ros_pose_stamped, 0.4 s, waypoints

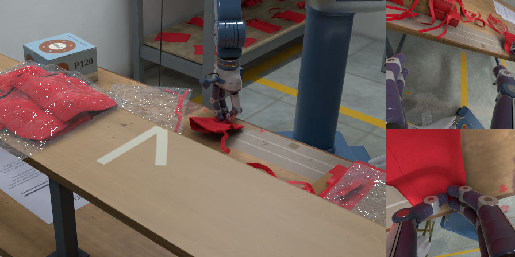R 514 -446 778, -1 0 -100, -86 -50 1, 0, tips 0 -13 144, 12 2 145, -12 3 145. L 642 37 911, 43 -70 -57, -66 -68 33, 126, tips 0 75 145, 12 -74 147, -12 -74 147. Camera 2009 -675 1598, -87 8 -49, 9 100 2
right_pose: {position: {x: 0.5141, y: -0.4464, z: 0.7780}, orientation: {x: 0.867, y: -0.499, z: -0.005, w: 0.003}}
right_gripper: {position: 0.0000}
right_thumb: {thumb_x: 0.0000, thumb_y: -0.0133, thumb_z: 0.1441}
right_index: {index_x: 0.0115, index_y: 0.0022, index_z: 0.1450}
right_middle: {middle_x: -0.0115, middle_y: 0.0029, middle_z: 0.1447}
left_pose: {position: {x: 0.6420, y: 0.0365, z: 0.9109}, orientation: {x: 0.847, y: -0.265, z: 0.349, w: 0.303}}
left_gripper: {position: 0.1261}
left_thumb: {thumb_x: 0.0000, thumb_y: 0.0751, thumb_z: 0.1454}
left_index: {index_x: 0.0115, index_y: -0.0741, index_z: 0.1465}
left_middle: {middle_x: -0.0115, middle_y: -0.0741, middle_z: 0.1465}

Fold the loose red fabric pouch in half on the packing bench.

right_pose: {position: {x: 0.5132, y: -0.4466, z: 0.7958}, orientation: {x: 0.867, y: -0.499, z: -0.006, w: 0.004}}
right_gripper: {position: 0.0294}
right_thumb: {thumb_x: 0.0000, thumb_y: -0.0237, thumb_z: 0.1450}
right_index: {index_x: 0.0115, index_y: 0.0284, index_z: 0.1461}
right_middle: {middle_x: -0.0115, middle_y: 0.0233, middle_z: 0.1462}
left_pose: {position: {x: 0.6413, y: 0.0369, z: 0.9109}, orientation: {x: 0.847, y: -0.264, z: 0.350, w: 0.302}}
